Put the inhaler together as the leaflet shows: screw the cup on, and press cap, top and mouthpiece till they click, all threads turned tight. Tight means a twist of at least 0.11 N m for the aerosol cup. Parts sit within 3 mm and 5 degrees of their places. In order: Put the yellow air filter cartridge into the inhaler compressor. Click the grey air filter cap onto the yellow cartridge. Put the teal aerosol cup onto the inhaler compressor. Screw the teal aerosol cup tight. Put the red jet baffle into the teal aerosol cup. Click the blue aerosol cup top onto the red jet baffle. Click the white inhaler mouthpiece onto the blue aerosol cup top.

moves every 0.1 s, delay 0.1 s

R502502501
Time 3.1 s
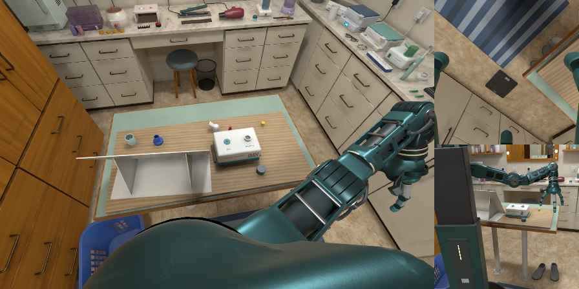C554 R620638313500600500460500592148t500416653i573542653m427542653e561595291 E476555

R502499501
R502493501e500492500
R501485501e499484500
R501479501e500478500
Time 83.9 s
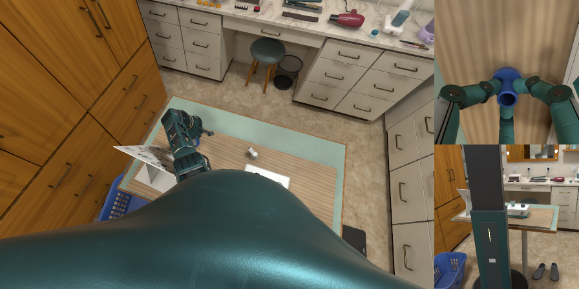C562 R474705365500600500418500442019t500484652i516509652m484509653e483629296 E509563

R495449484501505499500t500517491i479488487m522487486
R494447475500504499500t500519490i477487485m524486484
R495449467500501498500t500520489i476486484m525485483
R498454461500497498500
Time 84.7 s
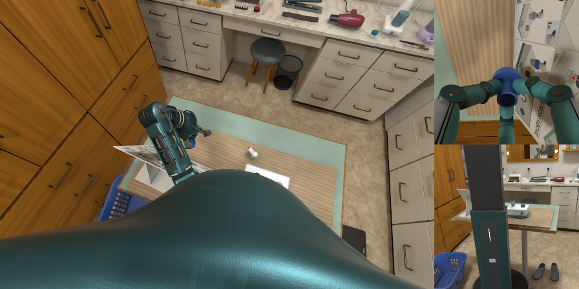C562 R475665341503600504420504440018t500484652i515509652m484509652e487640277 E509563

R551493466498494500500
R556500472498501501500
R557504476498507501500
R558506478498513501500
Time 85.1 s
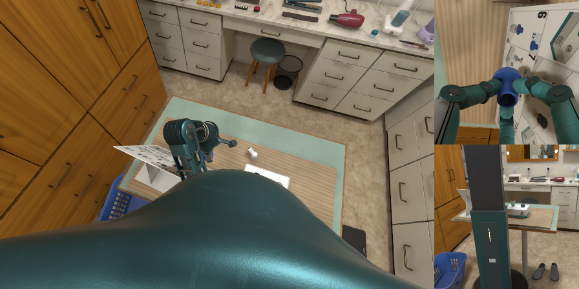C562 R495660326501600503426503433018t500484652i515509652m484509652e497645263 E509563

R559506480498517500500
R559506481499519500500
R557506482499520499500
R553507484499519499500i475486484m526484482
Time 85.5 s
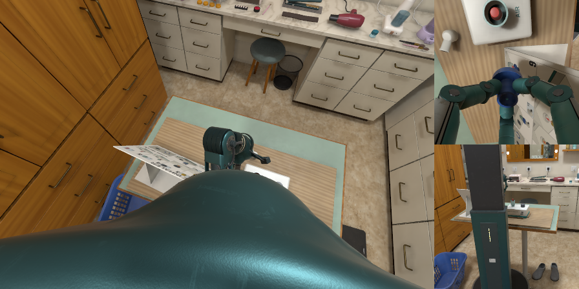C562 R520662316499600500413499451018t500484652i515509652m484509652e503646255 E509563

R543510488500516499500
R530512492500511499500
R517510495
R507506498500502499500t500517491i478488487m523486485
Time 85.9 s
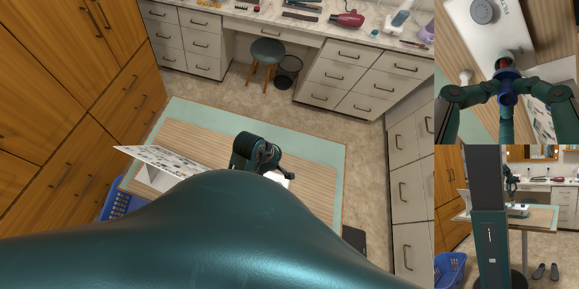C562 R538666311499600500404499472018t500484652i515509652m484509652e504646254 E509563

Rt500514493i482491490m519488488
R500502501500500499500i482491490m519488488
Ri482491490m519488488
Ri482491490m520488488
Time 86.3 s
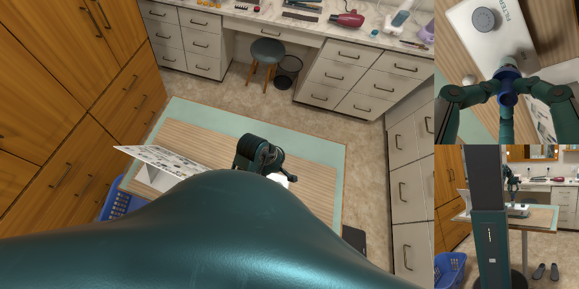C562 R540667310500600500403500474019t500484652i516509652m484509652e504646253 E509563

R500503500
R499507500i481490490m520488488
R499510500
R499510501
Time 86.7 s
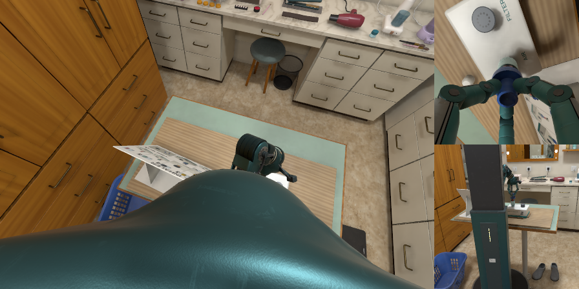C562 R540668310500600500403500474019t500484652i516509652m484509652e504646252 E509563

R500509501
R500508500
R501508500
R500509500
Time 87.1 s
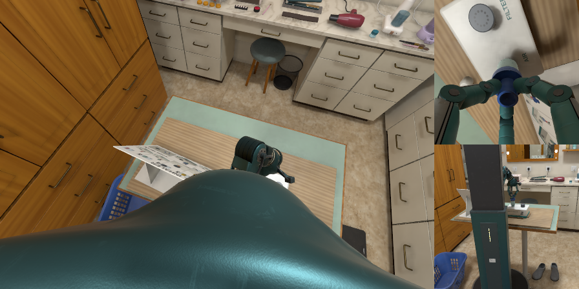C562 R540672310500600500404500474019t500484652i516509652m484509652e503646251 E509563

R500509500i481490489m519488488
R500509500
R500510500
R500510500
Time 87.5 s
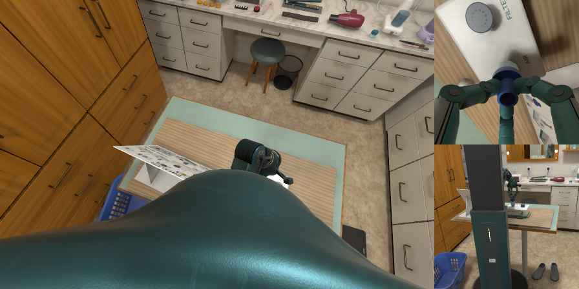C562 R540675310500600500404500474019t500484652i516509652m484509652e503646249 E509563

R500512500t500515492i479489488m520487487
R500515500t500518490i476487485m524486484
R500515500t500522488i473484482m527484482
R500514500t500524486i470483479m529483480
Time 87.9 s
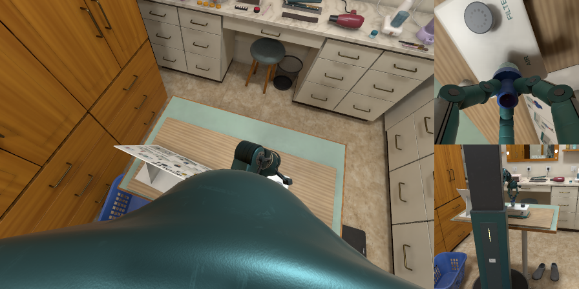C562 R540676311501600501403501474018t500484652i516509652m484509651e503646249 E509563

R500510500
R500504500t500524486m530483479
R500500501
R500497500
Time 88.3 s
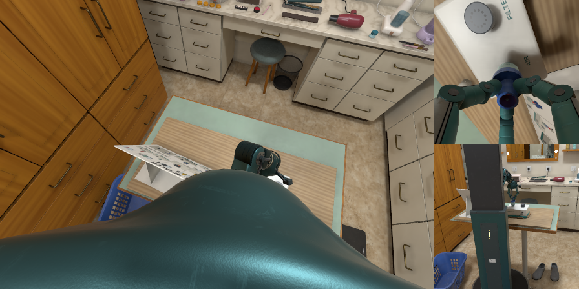C562 R540676311500600501404501474018t500484651i516509651m484509651e503646249 E509563

R500497500
R500497500
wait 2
R500499500t500519490i476486485m524486485
R500500500t500507497i491495496m509495496
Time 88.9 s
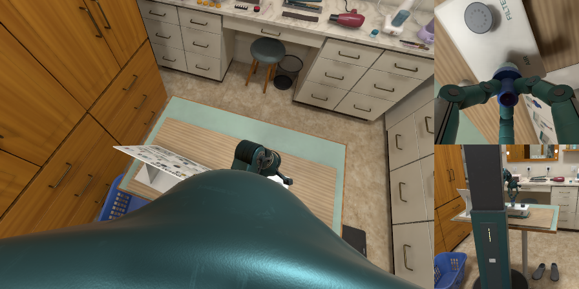C562 R540676310500600500404500474018t500484651i516509652m484509652e502646248 E509563

Rt500499500i501500500m499500500
R500499500t500499500
Rt500499499i501501499m499501499
R501498500t500498499i501501499m499501499
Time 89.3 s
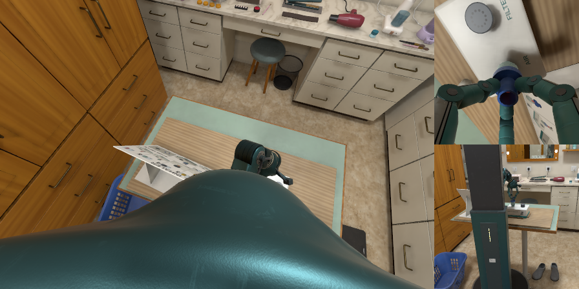C562 R540675310500600500403500474023t500482652i518510653m482510652e503646249 E509563

R503493501500498500500t500494500i504502500m495503500
R507488503500497500500t500488501i510506500m490506501
R519489508499499501500t500484501i514508500m486508501
R530494514499503502500t500483500i514508500m486508500
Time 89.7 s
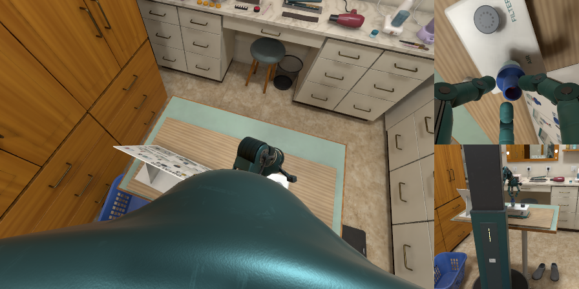C562 R542671311500600500404500471039t500473652i525514652m476514652e503646251 E509563

R535502523499512502500
R534510531499522502500t500494500
R526518539500530502500
R514525543500535500500
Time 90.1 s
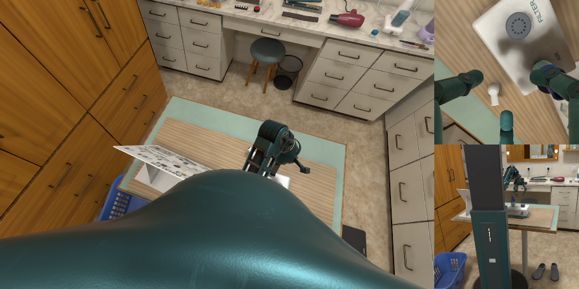C562 R556673322496600499400496494066t500459652i536521652m464521652e511644266 E509563

R499531544500536498500
R487535541500533497500
R478537536499528497500
R474535529499522497500
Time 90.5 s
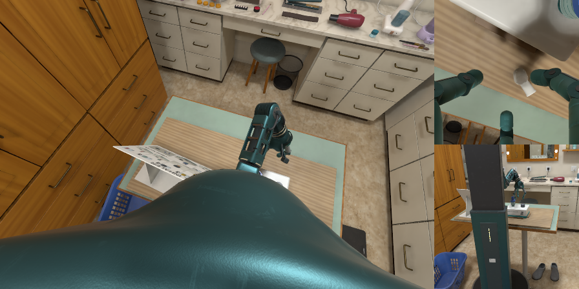C562 R555686340498600500410498543067t500458652i536521652m464521652e517637284 E509563

R478531519500514498500
R486525510501507500500
R494514504
R499505501
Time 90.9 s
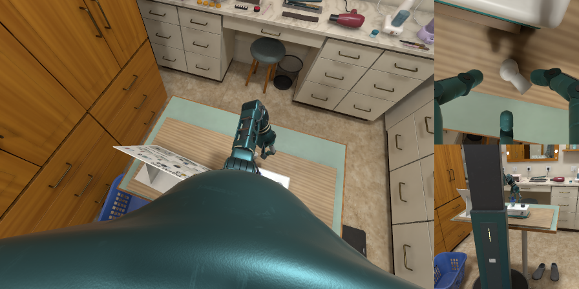C562 R547698347500600500419500559067t500458652i536521652m464521652e515631295 E509563

hold
hold
R499511499500498500500t500503500i498499500m502499500
R498520497500496500500t500505500i496498500m504498500
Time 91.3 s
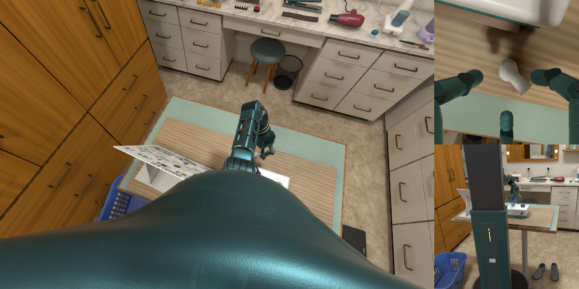C562 R547698348500600501419500559067t500458652i536521652m464521652e515631295 E509563

R498526497500496500500t500505500
R499527499t500504500i496498500m504498500
R500523500500499500500
R500517501t500505499i493496499m507496499
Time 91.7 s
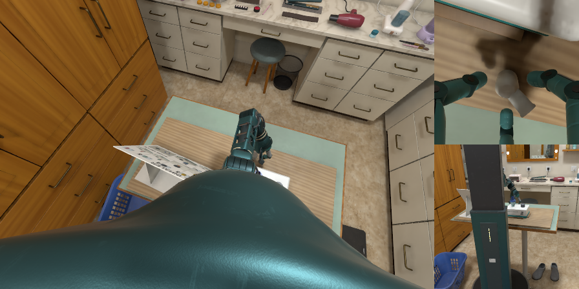C562 R546709347500600500417500555056t500464652i532518652m468518652e515631296 E509563

R500510501t500501500i499500500m501500500
hold
Ri502501501m498501501
hold
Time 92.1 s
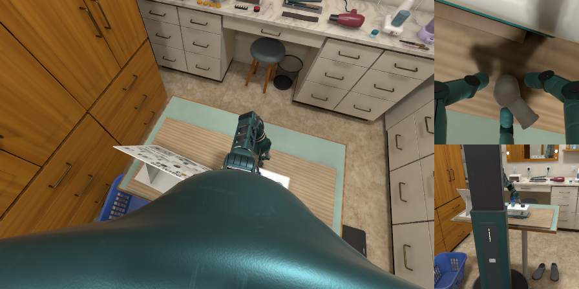C562 R546712346500600500416500555052t500466652i530517652m470517652e516629297 E509563

Rt500502500i498499500m502499500
R501502501500499500500t500508500i493496500m507496500
Rt500512500i489494500m511494500
R500502501500499500500t500512500i489494500m511494500
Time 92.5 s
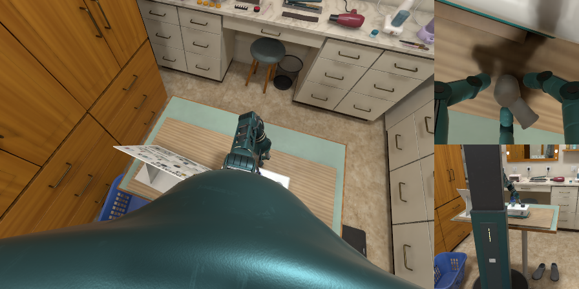C562 R546712346500600500416500554044t500471652i527515653m473515653e516630297 E509563

R500502500500498500500t500502500i497499499m503499499
Rt500507498i491495496m509495496
Rt500516492i480488488m520488488
Rt500524487i470483481m530483481
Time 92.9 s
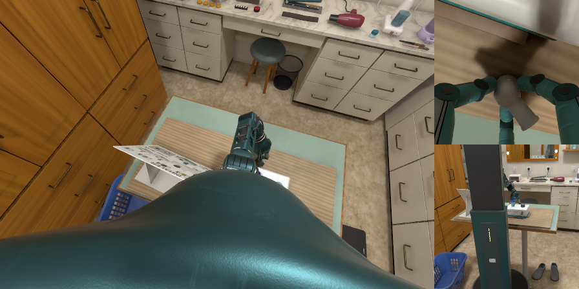C562 R546712346500600500415500553029t500478652i520512652m480512652e515630297 E509563

Rt500524487i470483480m530483480
Ri471483481
Rt500522488m529483481
R500498501500507500500
R500493501500518500500
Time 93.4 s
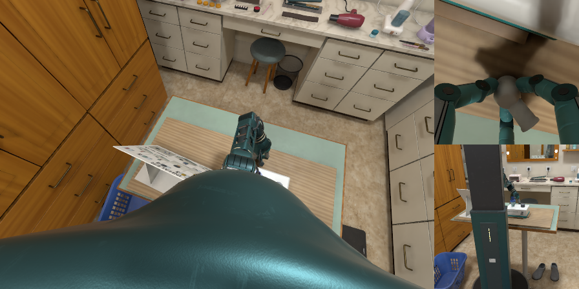C562 R546712346500600500415500553026t500480651i519511651m481511651e515630297 E509563

R500490501500529500500
R500491501501538501500
R500493501502542502500
R500495501502542502500
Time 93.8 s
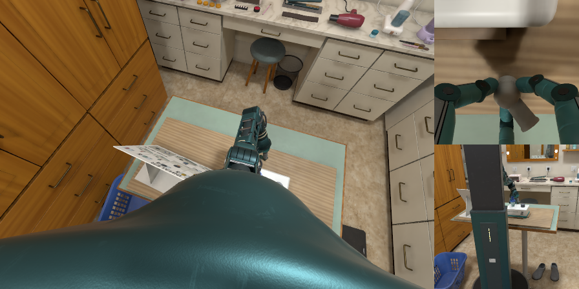C562 R546708347500600502442499582026t500480651i519511651m481511651e518626302 E509563

R500496501502542501500
R499498501502542501500
R499499501502543500500
R500499502501543500500
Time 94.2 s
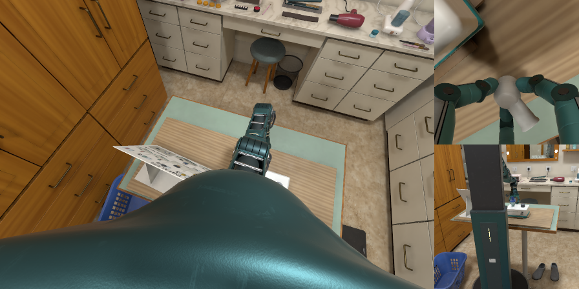C562 R545705347500600505502495600026t500480651i519511651m481511651e524621305 E509563

R500499501501543500500
R501498501501543500500
R501497500500542501500
R501494501500542501500
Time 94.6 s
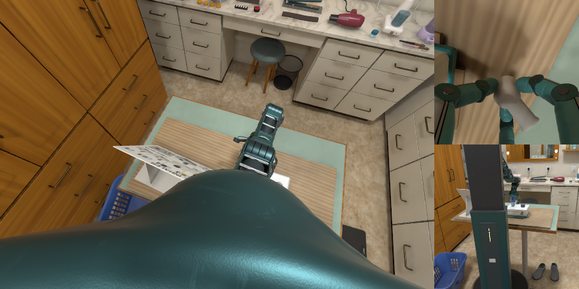C562 R545704347505600505562493578026t500480651i519511651m481511651e527622302 E509563

R501491499500543501500
R502487497499543502500
R501482494499542503500
R500476491500542503500
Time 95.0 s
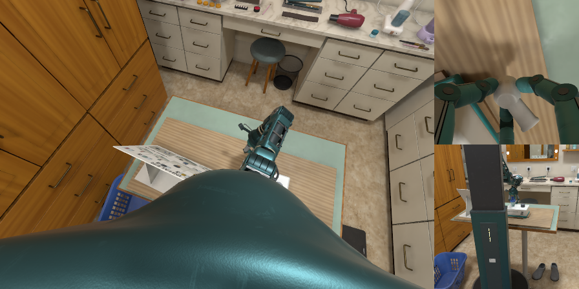C562 R545699347505600501596495526026t500480651i519511651m481511651e528628294 E509563

R499469485501543502500
R497462478501543502500
R495458471501543502500
R494457464500543501500
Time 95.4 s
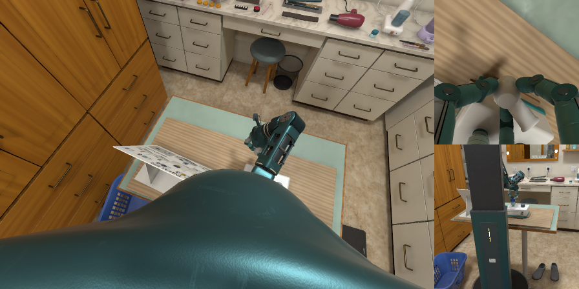C562 R545686340502600500593499463026t500480651i519511651m481511651e523637280 E509563

R493461459500543501500
R493467456500543500500
R493476457499543500500
R494486462499543500500
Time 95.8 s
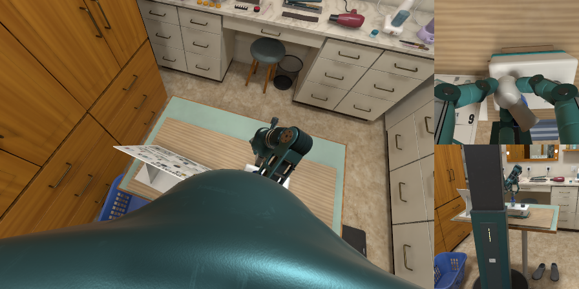C562 R542670326500600501560501420026t500480651i519511651m481511651e515644263 E509563

R496495472499540500500
R498503483499533500500
R500507492499522500500
hold
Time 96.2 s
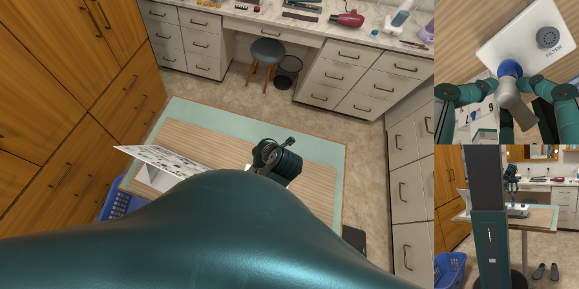C562 R540664311499600501498501400026t500480651i519511651m481511651e505646252 E509563

R501502500499502499500
hold
hold
R499504499500500500500
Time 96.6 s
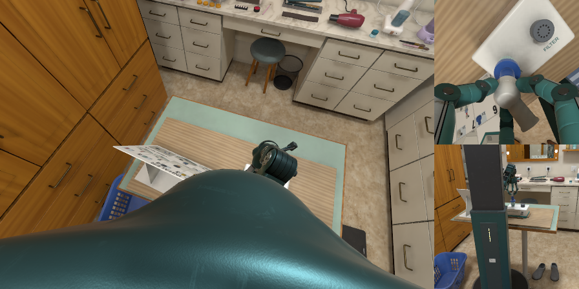C562 R540665310500600500489500401026t500480651i519511651m481511651e504646250 E509563

R499506499
R499507500
R500507500i471485482
R500508500i471485482
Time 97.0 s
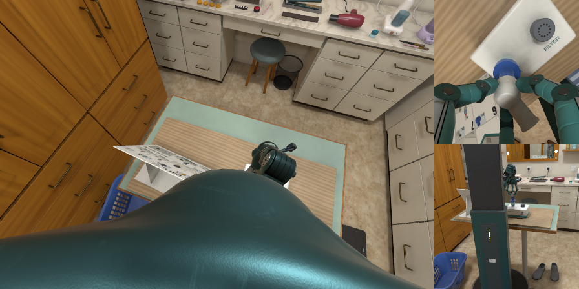C562 R539667310500600500489500401026t500480651i519511651m481511651e503646249 E509563

R500508500i471485482
R500509500i471485482
R500510500i471485482
R500511500500501500500i471485482
